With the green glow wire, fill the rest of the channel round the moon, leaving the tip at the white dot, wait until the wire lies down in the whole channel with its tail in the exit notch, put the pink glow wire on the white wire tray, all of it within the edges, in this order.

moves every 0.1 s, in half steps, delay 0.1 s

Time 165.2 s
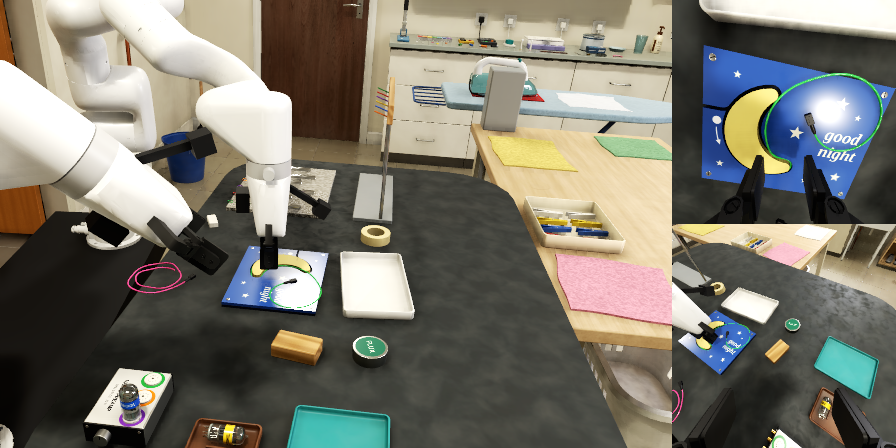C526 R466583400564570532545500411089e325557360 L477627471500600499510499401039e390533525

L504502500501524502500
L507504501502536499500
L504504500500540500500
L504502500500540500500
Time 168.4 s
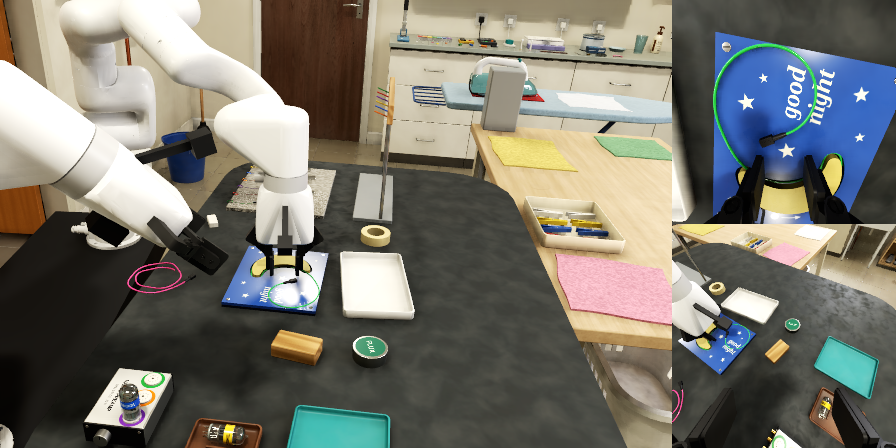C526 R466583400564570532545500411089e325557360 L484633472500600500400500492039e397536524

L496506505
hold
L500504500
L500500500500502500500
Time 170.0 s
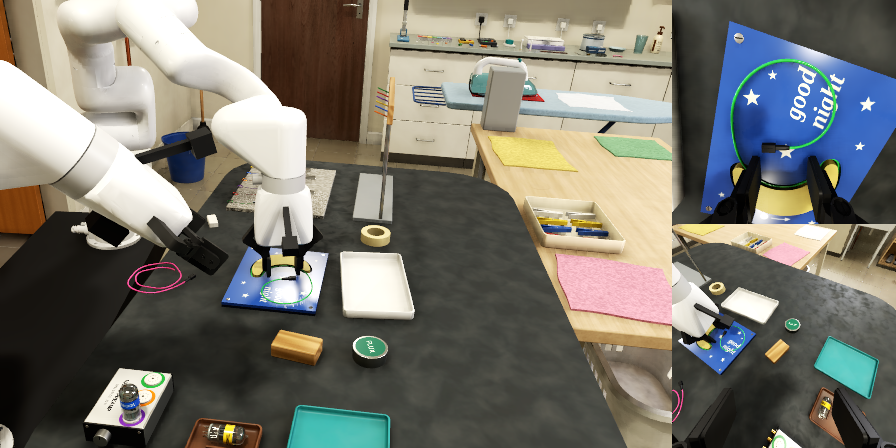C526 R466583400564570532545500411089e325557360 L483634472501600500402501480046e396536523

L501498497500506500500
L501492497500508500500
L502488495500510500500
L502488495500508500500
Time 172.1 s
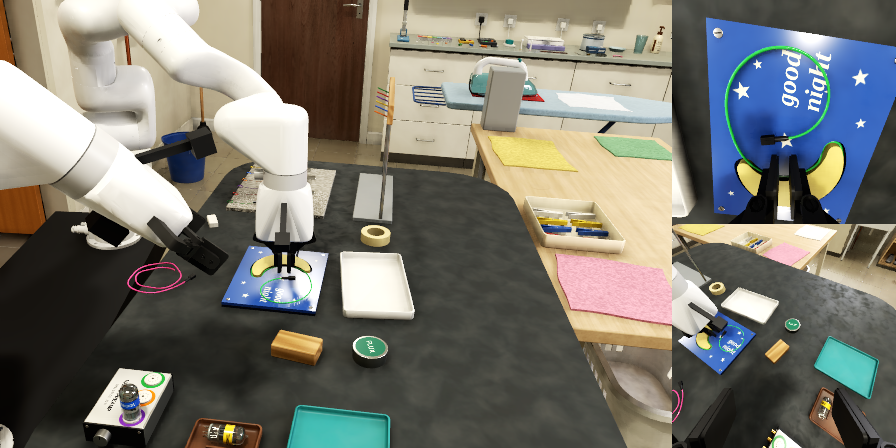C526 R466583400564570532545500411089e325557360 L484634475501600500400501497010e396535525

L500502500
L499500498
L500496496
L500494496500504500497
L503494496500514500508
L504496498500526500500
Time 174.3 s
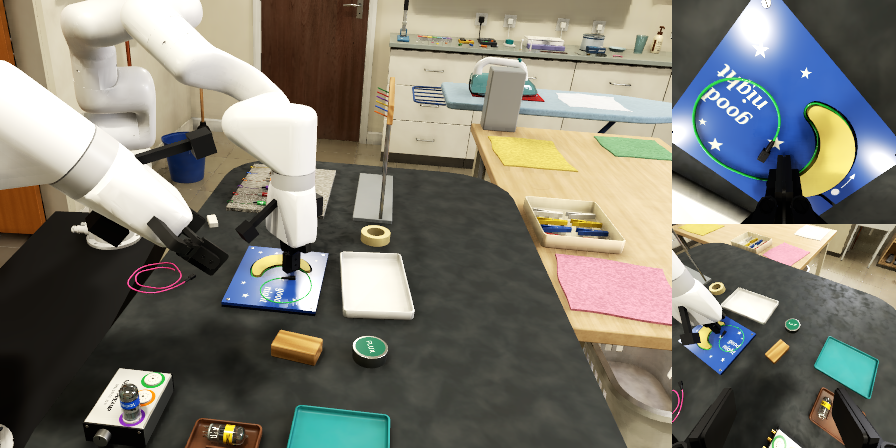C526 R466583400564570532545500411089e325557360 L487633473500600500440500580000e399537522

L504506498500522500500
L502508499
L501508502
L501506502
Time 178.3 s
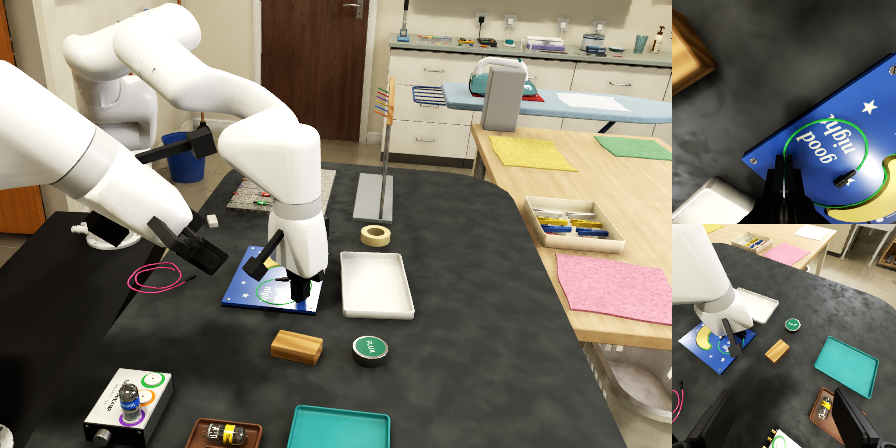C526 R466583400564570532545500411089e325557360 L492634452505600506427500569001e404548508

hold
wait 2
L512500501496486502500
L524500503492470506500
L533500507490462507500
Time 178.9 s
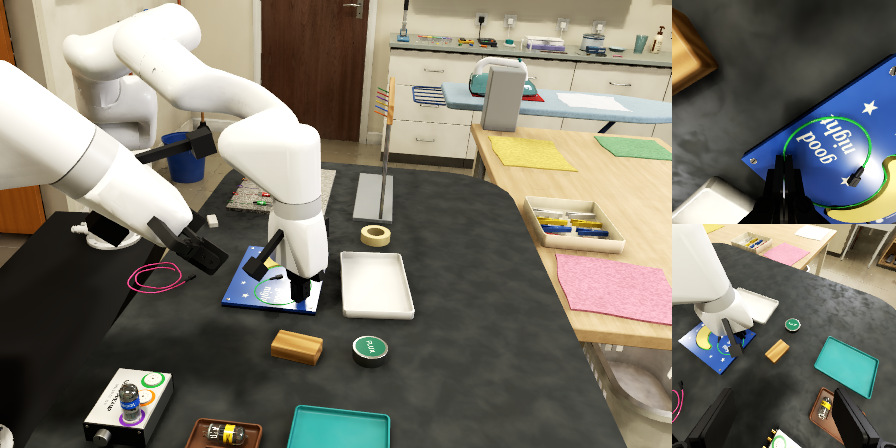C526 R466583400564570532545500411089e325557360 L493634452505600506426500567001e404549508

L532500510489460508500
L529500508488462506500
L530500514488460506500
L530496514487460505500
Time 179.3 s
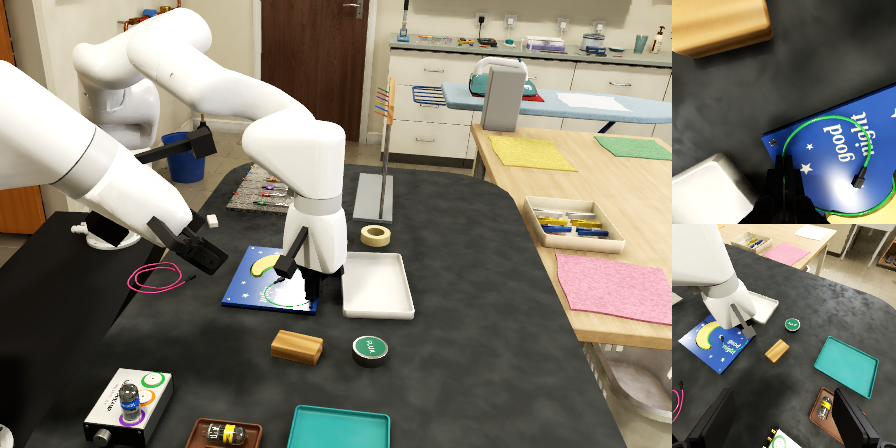C526 R466583400564570532545500411089e325557360 L499634454499600498409500542001e410552508

L527496513487462505500e515496515
L525494514488462502500
L524490519488462502500
L522488520488462502500
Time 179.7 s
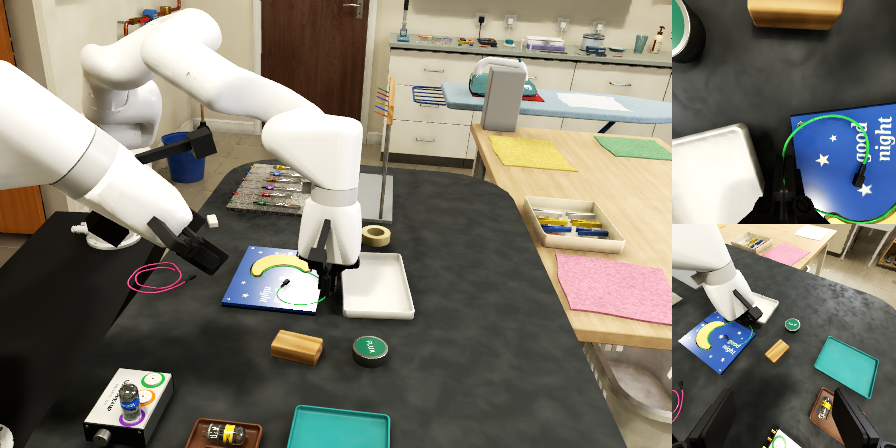C526 R466583400564570532545500411089e325557360 L504633456498599490402500520001e412552510

L522488520489462501500
L520494521493460499500
L517498520497460499500
L516498521500460500500
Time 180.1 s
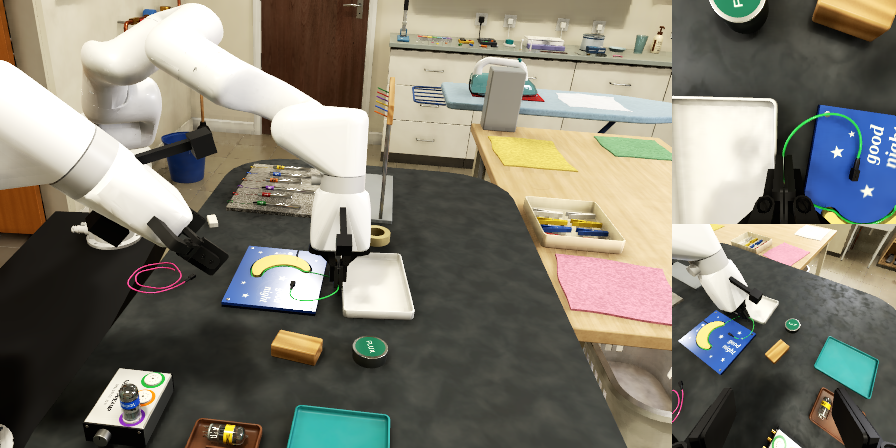C526 R466583400564570532545500411089e325557360 L508631460501599483400500493001e411550512

L519498524500460500500
L514500522500460500500e495494503
L511502526500460500500
L512500528500460500500
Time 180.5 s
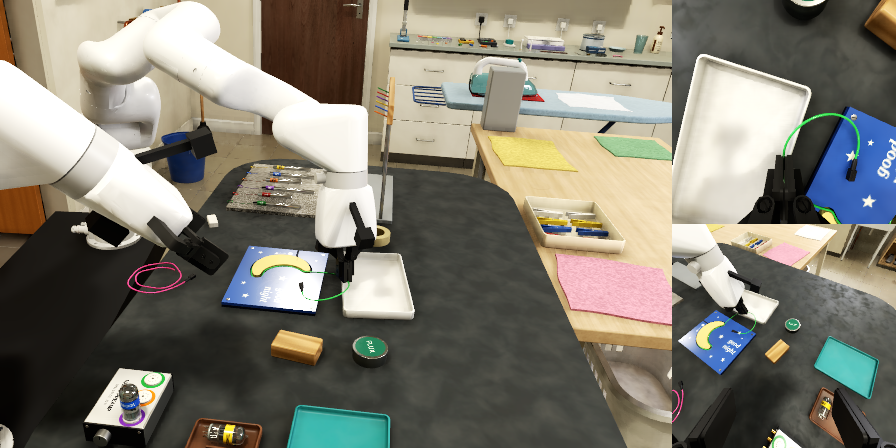C526 R466583400564570532545500411089e325557360 L511631464506598484406500466001e410550511

L509498527500460500500
L506502524500460500500
L505500527500460500500
L506500529500460500500
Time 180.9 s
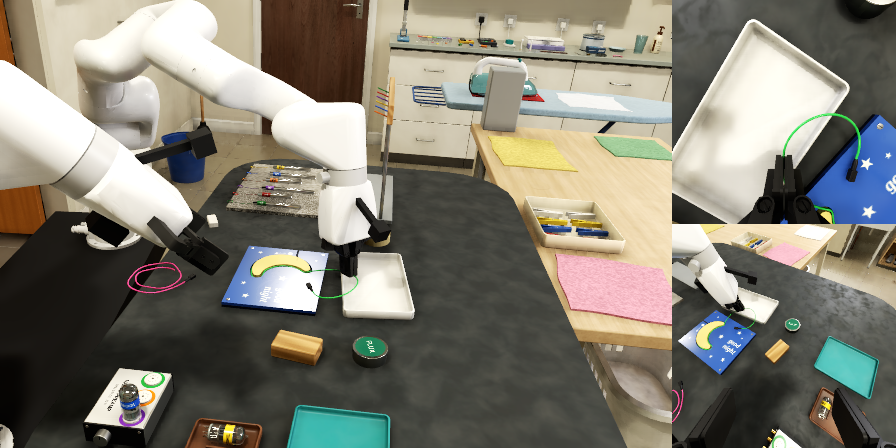C526 R466583400564570532545500411089e325557360 L513631470510598486419500441001e408548511

L502500526500460500500
L500500525502460499500
L498500526502460499500e487492500
L496500527500460500500
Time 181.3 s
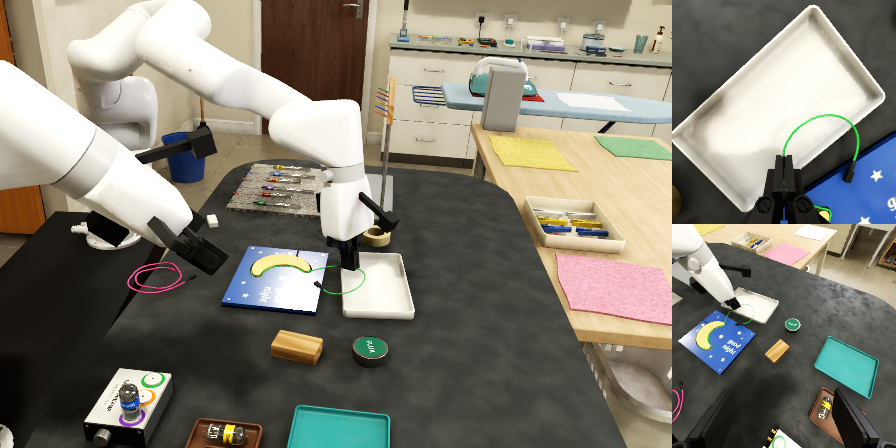C526 R466583400564570532545500411089e325557360 L514631475514598489438500421001e405548510

L496500527500460500500
L492500524500460500500
L491500523501460502500
L491500525501460502500
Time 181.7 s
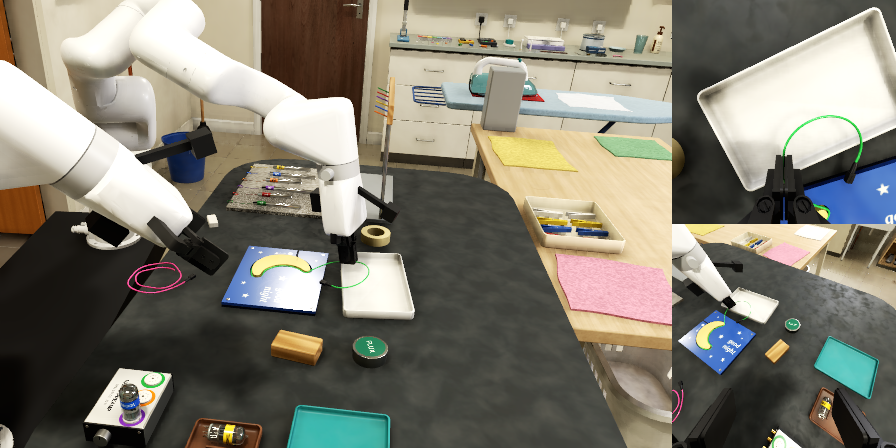C526 R466583400564570532545500411089e325557360 L513631481517598494465500406001e402546510

L490502523500460500500
L486504521500460500500
L486504521500460500500
L485502519501460502500
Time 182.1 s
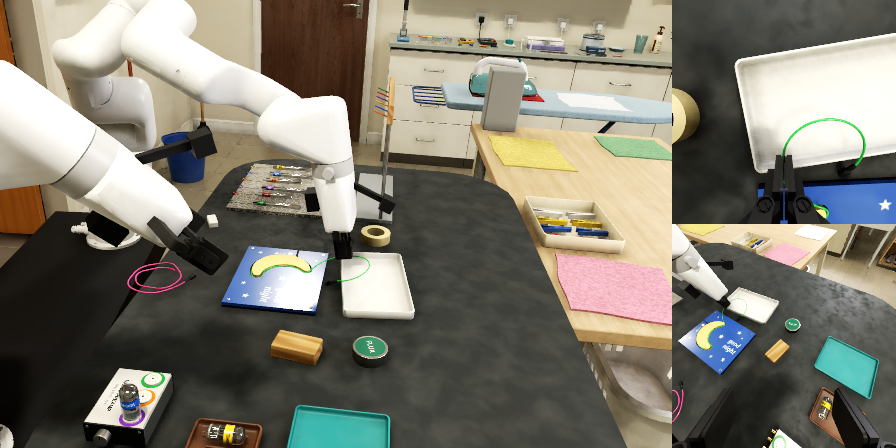C526 R466583400564570532545500411089e325557360 L511631485517598498489500401001e399546509

L483504520502460504500
L484504517501460506500e493502495
L482506516499460507500
L482504516499460507500
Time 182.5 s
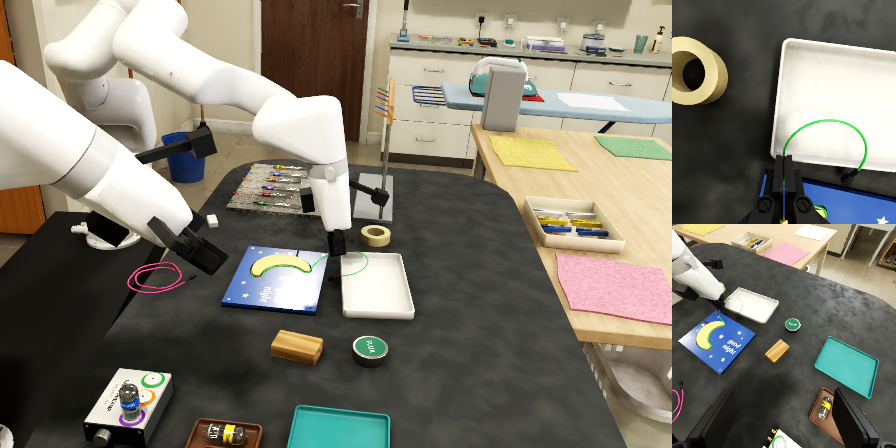C526 R466583400564570532545500411089e325557360 L508632488516599502516500401001e397546507

L481504515499460507500
L480506510497460508500
L480506510497460506500
L478506509497460506500
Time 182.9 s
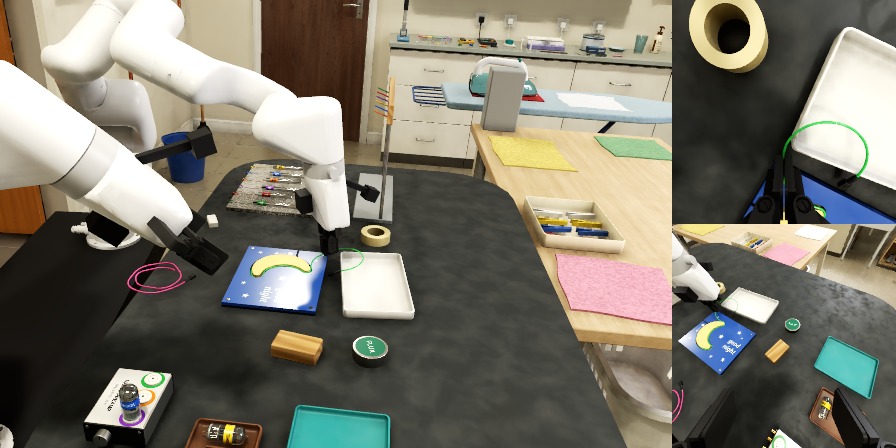C526 R466583400564570532545500411089e325557360 L503633491509599505546500411001e395547505

L477506508497462506500
L479504507497460506500
L480502508496460505500
L479502504496460505500
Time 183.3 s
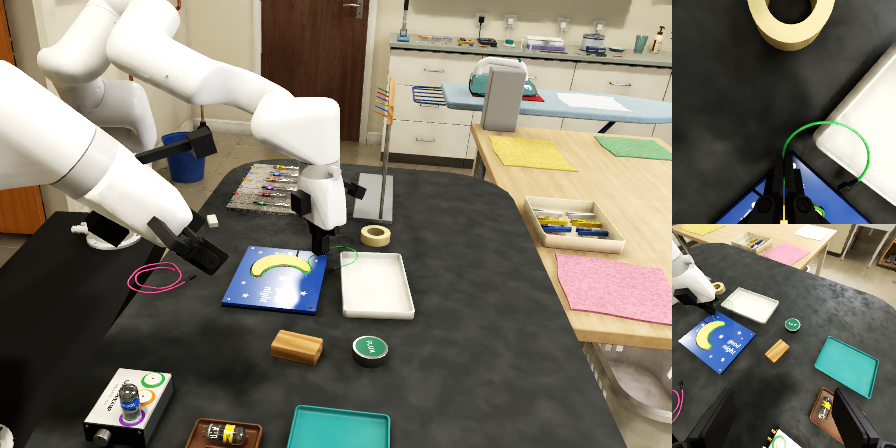C526 R466583400564570532545500411089e325557360 L499633493504600504568500427001e393547504

L481502503496460505500
L481502503497460504500
L480502501497460504500e489496501
L481502499496460502500
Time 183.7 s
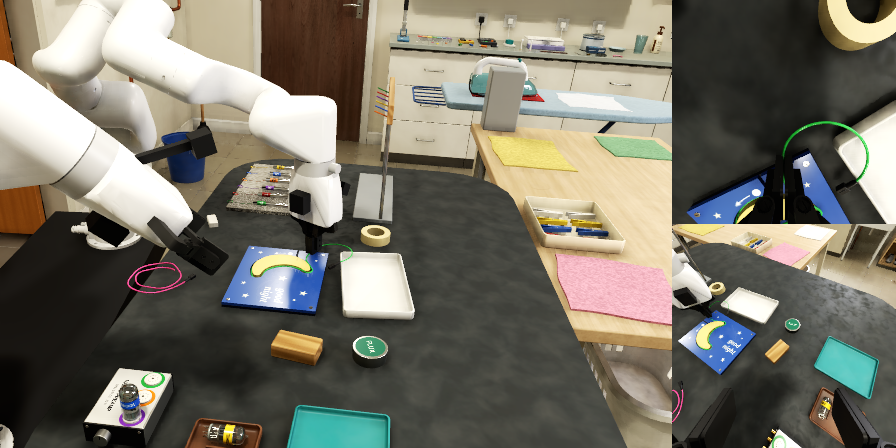C526 R466583400564570532545500411089e325557360 L495634494501600502586500448001e391547504

L484502499496460502500
L481502499496460502500
L483502498499460503500
L484502495501468502500
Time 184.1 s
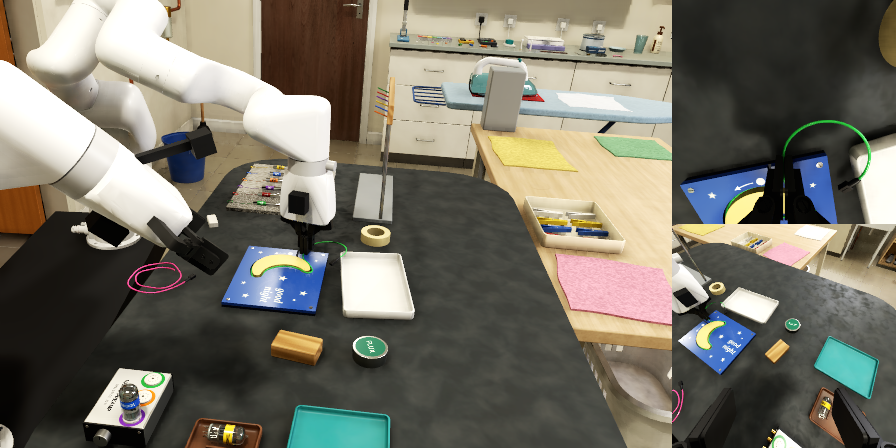C526 R466583400564570532545500411089e325557360 L492634493500600500595500470001e389547503

L484502490500478500500
L486502491500488500500
L490502494500492500500
hold
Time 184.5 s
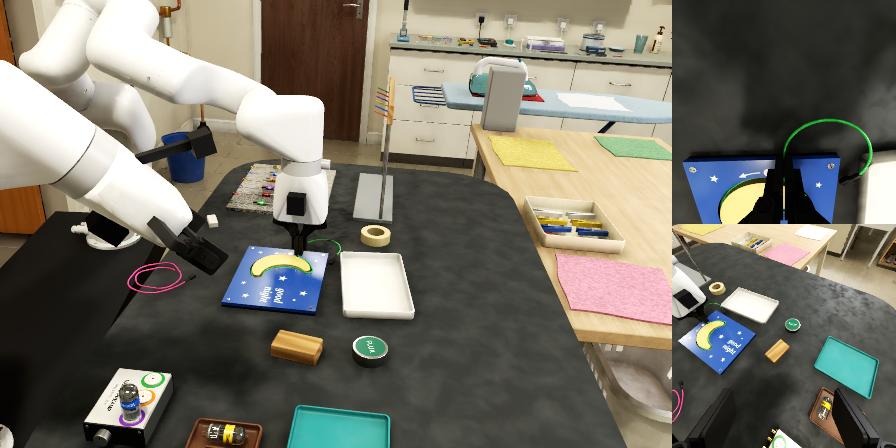C526 R466583400564570532545500411089e325557360 L489634492500600500599500487001e386547502

hold
hold
hold
hold
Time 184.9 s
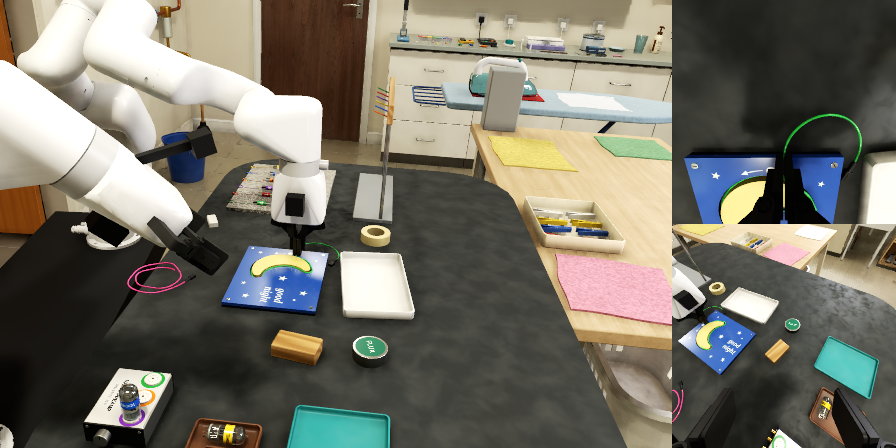C526 R466583400564570532545500411089e325557360 L489634492500600500599500489001e385547502

hold
hold
hold
hold
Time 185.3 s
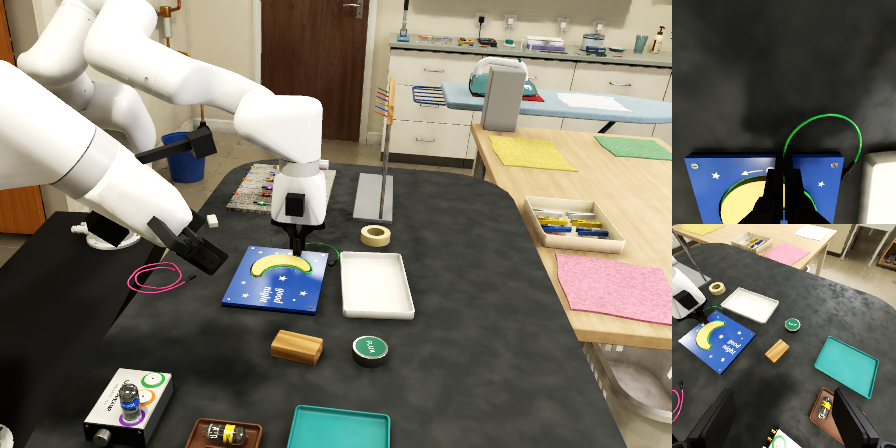C526 R466583400564570532545500411089e325557360 L489634492500600500599500489001e386547502

hold
hold
hold
hold
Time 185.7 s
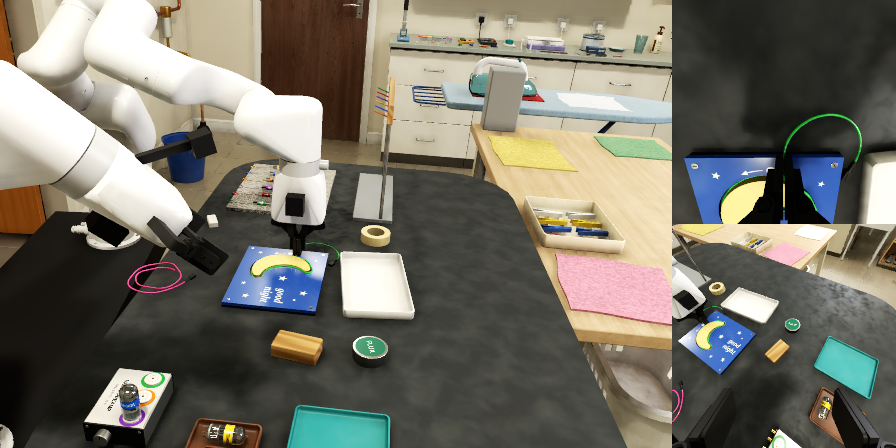C526 R466583400564570532545500411089e325557360 L489634492500600500599500489001e386547502

hold
hold
hold
hold
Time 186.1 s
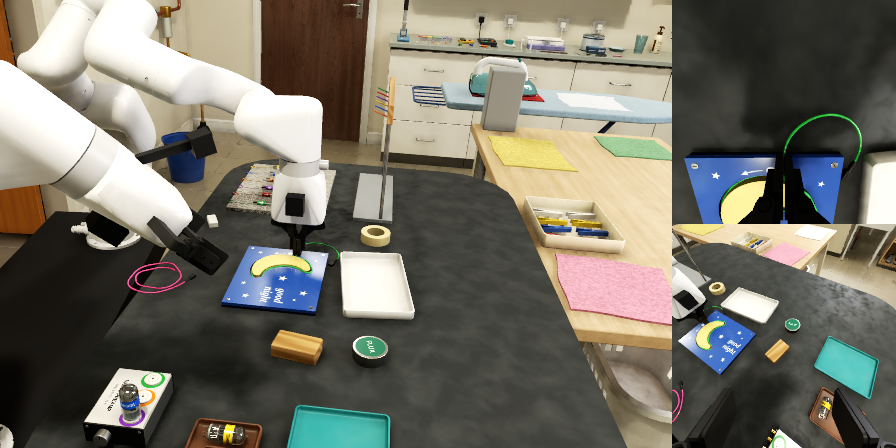C526 R466583400564570532545500411089e325557360 L489634492500600500599500489001e386547502

hold
hold
hold
L500502500500500500510
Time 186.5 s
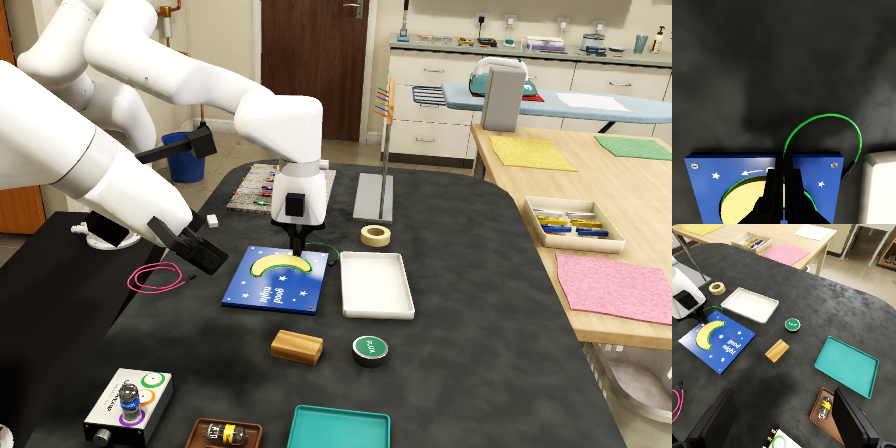C526 R466583400564570532545500411089e325557360 L489634492500600500599500489001e386547502

L500502500500500500509
hold
hold
hold
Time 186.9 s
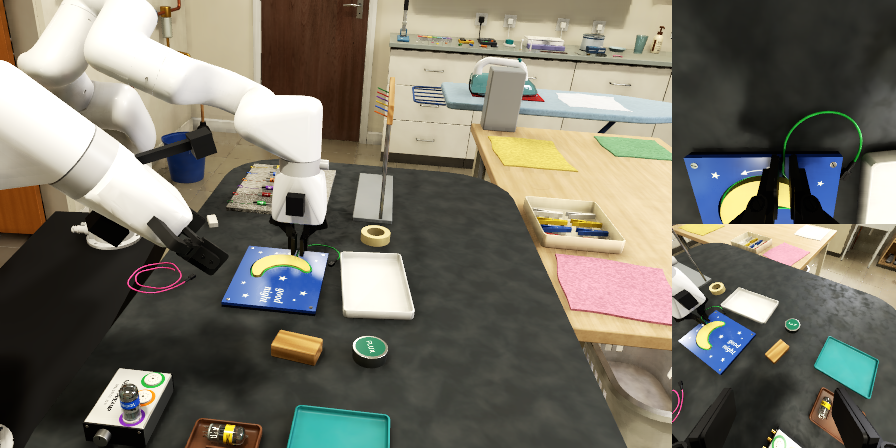C526 R466583400564570532545500411089e325557360 L489634492500600500599500489010e386547502

hold
L498496501
L500490500
L506490499
L514494497
L511504499
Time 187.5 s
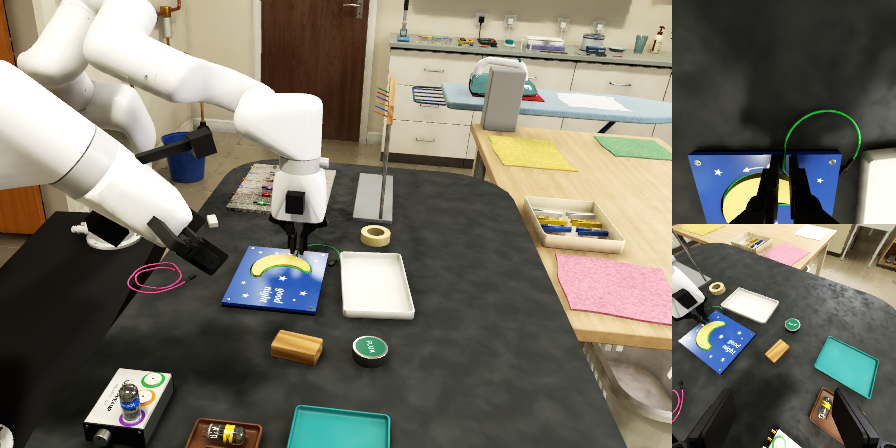C526 R466583400564570532545500411089e325557360 L489632492500600500599500489010e386547502

L505508497
L502510499
L502508499
hold
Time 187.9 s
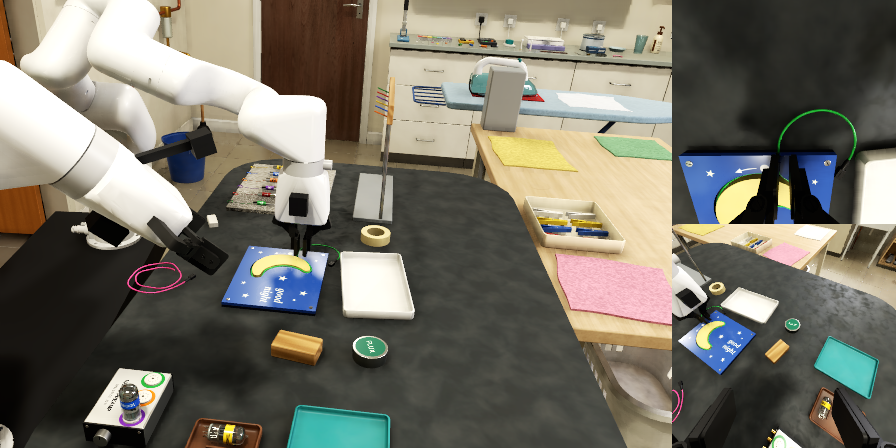C526 R466583400564570532545500411089e325557360 L491634491500600500599500489010e387548502

L501506497
hold
L499504498
L500498500
L501490502500504500500
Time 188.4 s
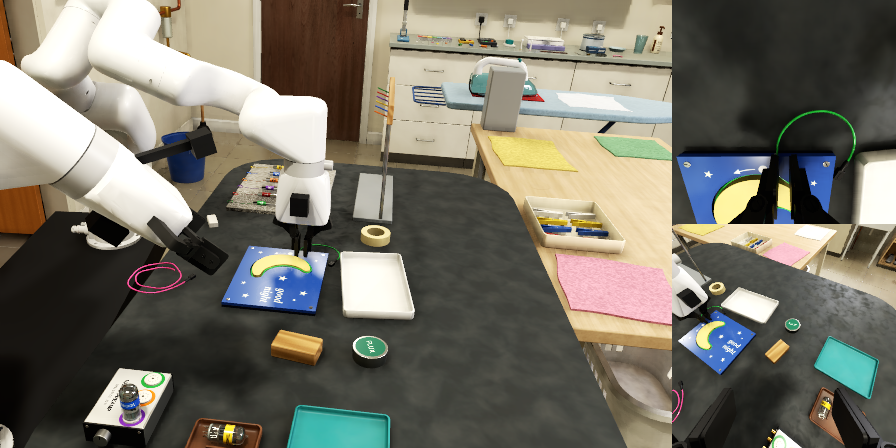C526 R466583400564570532545500411089e325557360 L491634491500600500599500489010e387548501

L504488498500514500500
L508492494499526498500
L508500489500534500500
L510500488500536500500
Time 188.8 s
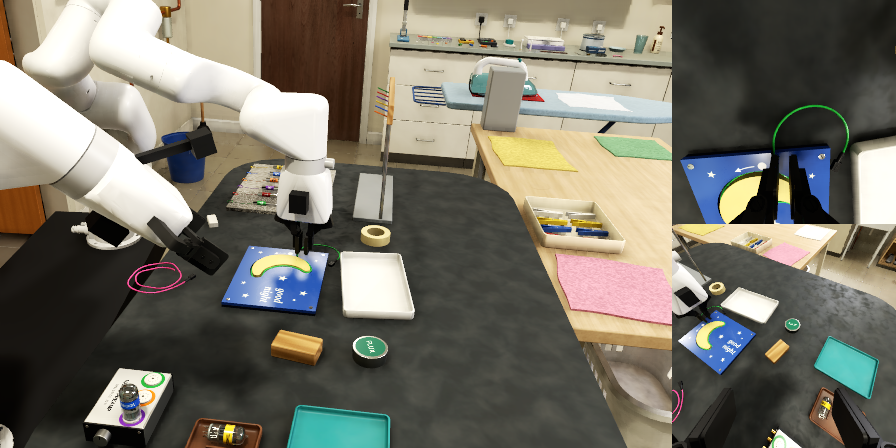C526 R466583400564570532545500411089e325557360 L492632490500600500597500475010e388548502

L510498488500536500500
L508500489500536500500
L507500487500536500500
L509500491500536500500
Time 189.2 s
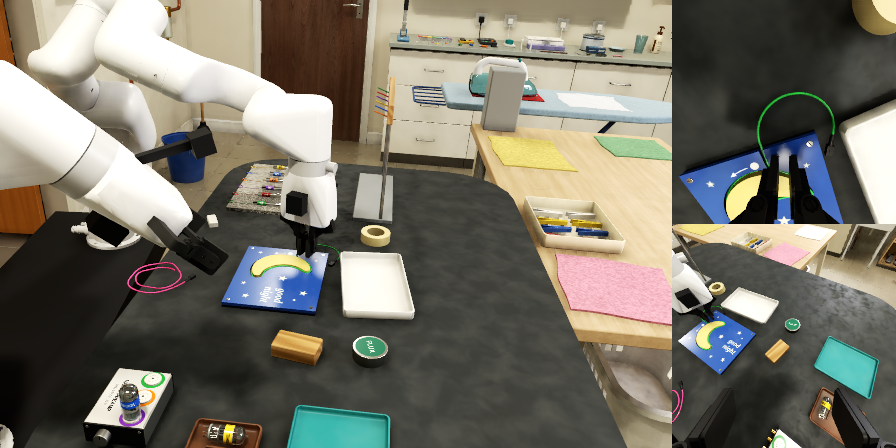C526 R466583400564570532545500411089e325557360 L493632488500600501587500451010e391547503

L509500491500534500500
L510498488499536498500
L508500489500536500500
L511498490500536500500
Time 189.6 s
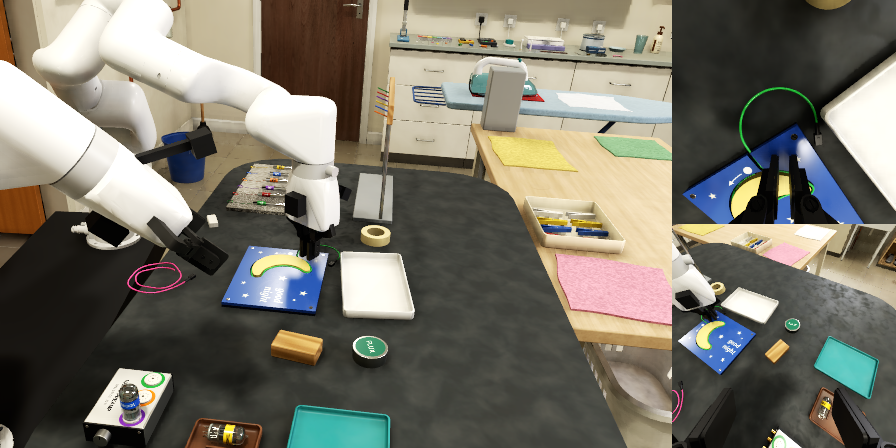C526 R466583400564570532545500411089e325557360 L495632486500600500573500432010e393547504

L510500488500536500500
L508502489500536500500e512496510
L508500489500536500500
L509498491500532500500
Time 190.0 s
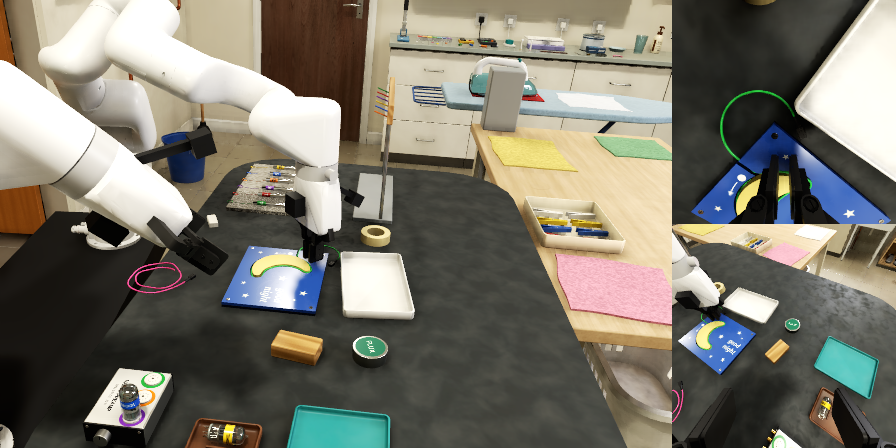C526 R466583400564570532545500411089e325557360 L497632484500600501556500417010e395547505

L504504491498522501500
L503506496
L499508503
L498508501
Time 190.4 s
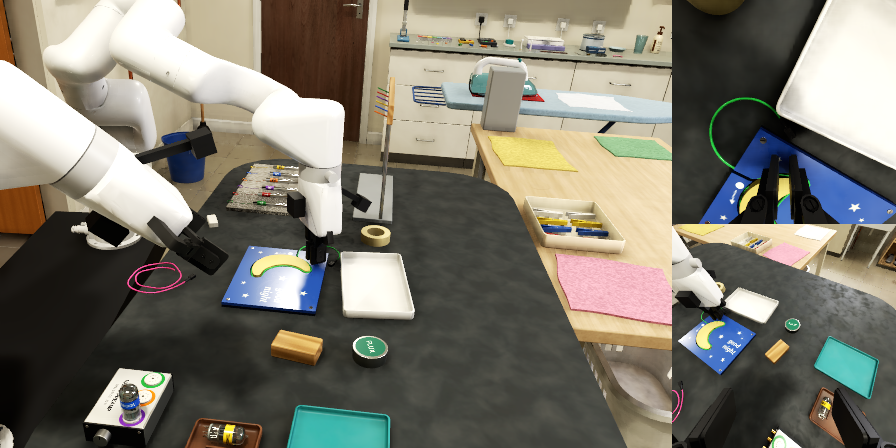C526 R466583400564570532545500411089e325557360 L498633483500600500546500411010e396547506

L499506498
L499504498
L497504499
L497506499
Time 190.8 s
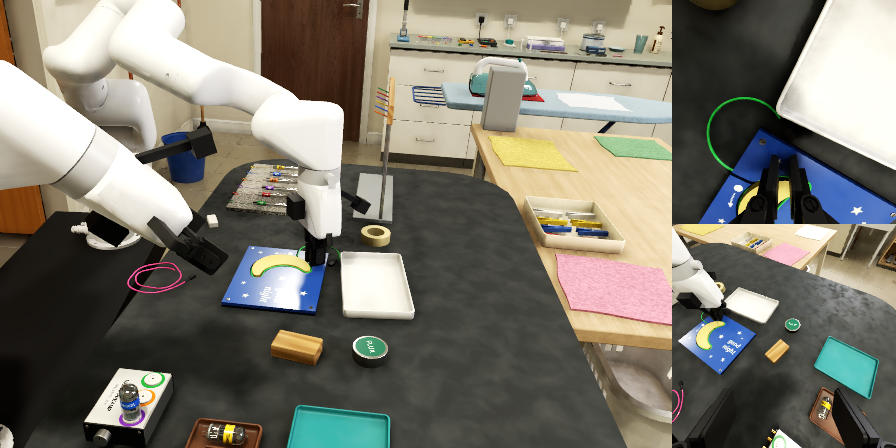C526 R466583400564570532545500411089e325557360 L498634483500600500546500411010e396547505

hold
L497504499500500500500
L500502500
L500498500
L501494502
L502492499501502497503
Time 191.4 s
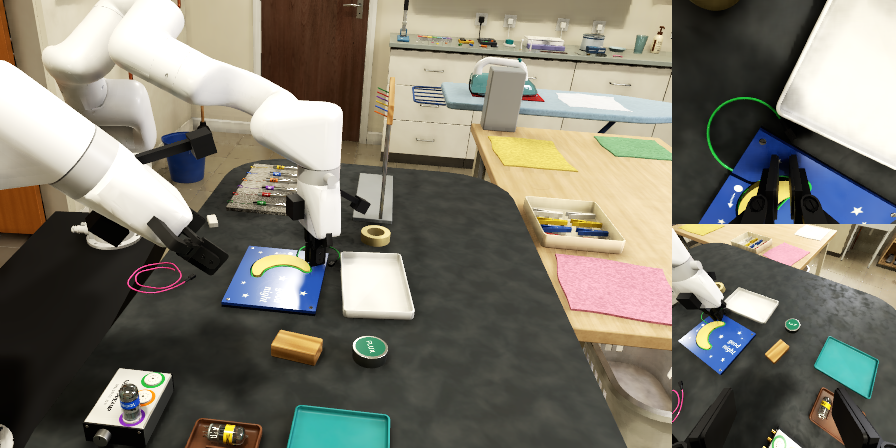C526 R466583400564570532545500411089e325557360 L498634483500600500546500411010e396547505

L503490494501510488503
L500494487503520480495
L501496484505526475500
L502496483506528472495
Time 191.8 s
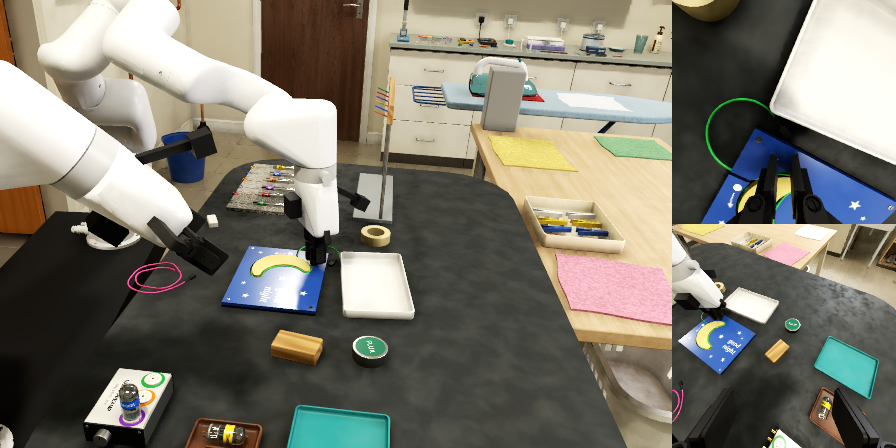C526 R466583400564570532545500411089e325557360 L498632482506600501540498408011e393546506

L501498484508530471500
L500498482509530470495
L501498484510528472500
L501498484511524474500
